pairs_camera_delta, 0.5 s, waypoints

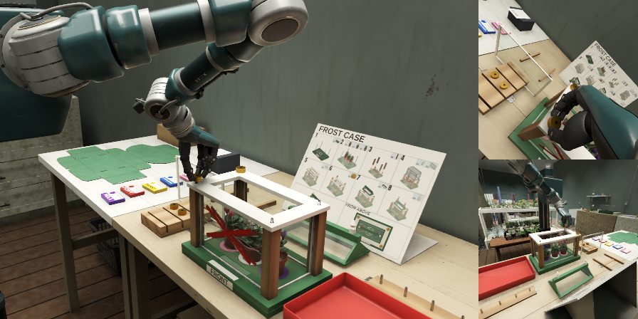R -104 34 1022, 0 95 31, 61 -24 75, 17, tips 15 30 124, 24 61 125, 6 63 125, -10 42 56, -22 42 51. Base. Camera 565, 1 -95 -30

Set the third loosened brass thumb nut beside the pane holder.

position x=-35 y=-35 z=+41 rotation rx=+0.1 ry=+13.3 rz=+4.4 grip=-15 thumb thumb_x=+1 thumb_y=+15 thumb_z=-4 index index_x=-1 index_y=-5 index_z=-1 middle middle_x=+0 middle_y=-6 middle_z=-3 ring ring_x=+0 ring_y=+0 ring_z=+0 little little_x=+0 little_y=+0 little_z=+0 | base forward=+0 left=+0 turn_left=+0.0
